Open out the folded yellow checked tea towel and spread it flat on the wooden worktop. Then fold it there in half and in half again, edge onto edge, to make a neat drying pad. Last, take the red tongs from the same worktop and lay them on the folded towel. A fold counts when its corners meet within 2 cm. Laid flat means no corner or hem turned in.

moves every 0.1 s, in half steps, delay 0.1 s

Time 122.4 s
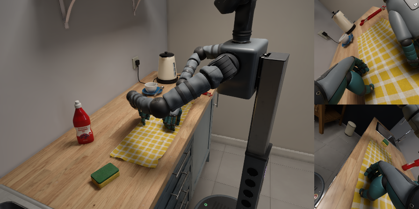C527 R518657492499600499447498415040t515517624i521572625m504572625r487572621l472574609e561580565 L478657510500600502473502404040t515483624i521428625m504427625r487427621l473423610e500596431

Rt501505500m500495500r500496500l500495500 Lt500495500m500504500r500505500l500503500
Ri500496500m500495500r500496500l500495500 Li500504500m500504500r500505500l500503500
Rt501505500i500494500m500495500r500496500l500495500 Lt500495500i500505500m500504500r500505500l500504500
Rt500505500m500495500r500496500l500495500 Lt500495500i500505500m500504500r500505500
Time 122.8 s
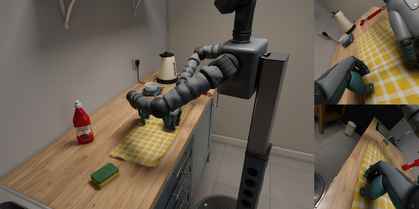C527 R517657492499600499447498415031t515520624i521566625m504566625r487567621l472568609e561580565 L478657510500600502473502404033t515480624i521434625m504431625r487434622l473426610e500596431

Rt500506500i500495500m500495500r500496500l500495500 Lt500495500i500505500m500504500r500505500l500504500
Rt500506500i500494500m500495500r500496500l500495500 Lt500494500i500505500m500504500r500505500l500505500
Rt500506500i500494500m500495500r500496500l500495500 Lt500494500i500505500m500504500r500505500
Rt500506500i500494500m500494500r500496500l500495500 Lt500494500i500505500m500504500r500505500l500506500
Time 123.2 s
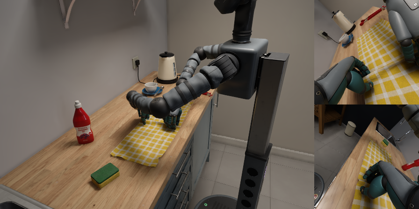C527 R517657492499600499447498415020t515524624i521559626m504560626r487562621l472562609e561580565 L478657510500600502473502404023t515476625i521440626m504436625r487440622l473432610e500596431

Rt500506500i500494500m500494500r500496500l500495500 Lt500494500i500506500m500504501r500505500l500506500
R504506500t500507500i500493500m500494500r500495500l500495500 Lt499494500i500506500m500504501r500505500l500506500
Rt501507500i500493499m500494500r500495500l500495500 Lt499493499i500507499m500505500r500505500l500506500
R504504500t501507499i500493498m500494499r500495500l501495500 L504506497t499492500i500508499m500506500r500506500l500506500
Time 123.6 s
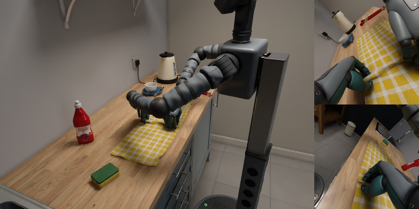C527 R517657492499600498447498415008t514530625i521553626m504553626r487556621l472555609e561580565 L478656510500600502473502404014t516472625i521445626m504441626r487445622l472439610e500596431

Rt501508499m500494499r500495500l501495500 Lt500497499i500508498m500506499r500506500l500506499
Rt501509498i500495499m501497499r500493500l500496500 Li500503499m500506500r500505500l500506499
Rt503523492i499489495m501495497l500497500 Lm500506500l500506500
Rt504535485i498481491m501491495 L502504496m500506500l500505500
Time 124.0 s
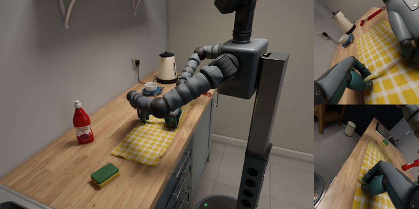C527 R517657492499600498447498415003t514532625i521550626m504550626r487549622l472550609e561580565 L478656510501600502473502404011t515472625i522447626m504447626r487452622l472446609e500596431

Rt505537482i497479490m501489494 Lm500504499l500504500
Lt501483496i499509497m500503498
R505502503 L502506496t503470490i498516494m500506496
Rt505536483m502488494 Lt505461483i498521490m501509495
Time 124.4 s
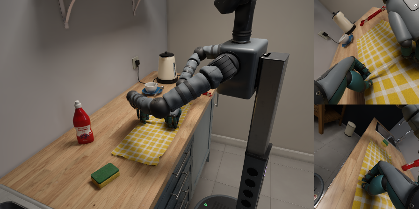C527 R517657492499600498448498415000t514535624i521548625m503550626r487548622l472549609e561580565 L478657510501600503473503404005t514469624i521448626m504450625r487453622l472451609e500596431

R506504501 Lt505466484i498520490
Ri497480490 Lm501510495
hold
Lt505466484
Rt505537483 L501506498i497520490
Lm501511495
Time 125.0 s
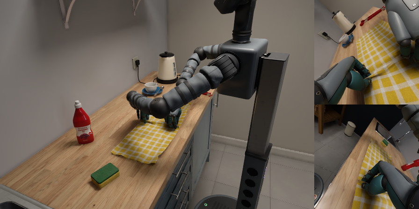C527 R517657492498600498447497415000t515535624i522549625m505550626r487549622l472549609e561580565 L478657510501600503473503404000t515465624i522450625m504450625r487453622l472451609e500596431

R506506501t505537482m500487494
hold
Li497521490
R509506500 Lt505465483
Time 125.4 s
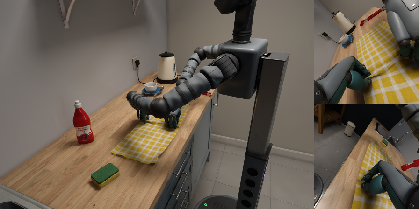C527 R517657492498600498447497415000t516535625i522549625m507550626r487549622l472549609e561580565 L478657510501600503473503404000t514465624i522450625m502451625r487453622l472451609e500596431

L501504498
Lm503511495
hold
R509504500
hold
R509506500 Li498521489
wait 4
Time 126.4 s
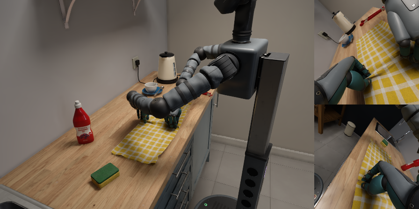C527 R517656492498600498448497415000t516535625i522549625m507550626r487549622l472549609e561580565 L478657510501600503473503404000t514465624i521450625m502451625r487453622l472451609e500596431

R509492500 L500492496
R509474500 L500474496
R507448499 L500446500
R509432500 L500428500
